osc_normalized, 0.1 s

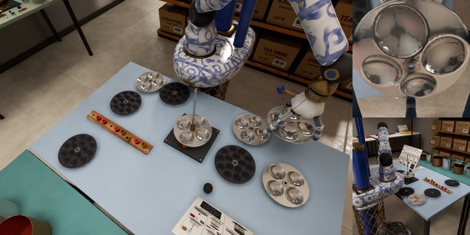R 263 481 948, -1 1 -100, -75 66 1, 142, tips 0 -86 143, 75 43 143, -73 42 144. Base. Camera 783 338 1515, -48 -33 -82, -53 85 -3

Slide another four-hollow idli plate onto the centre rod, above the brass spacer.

[0.045, -0.095, 0.101, -0.001, -0.002, -0.012, -0.97, 0.000, 0.000, 0.000, 0.000, 0.000, 0.000, 0.000, 0.000, 0.000, 0.000, 0.000, 0.000]
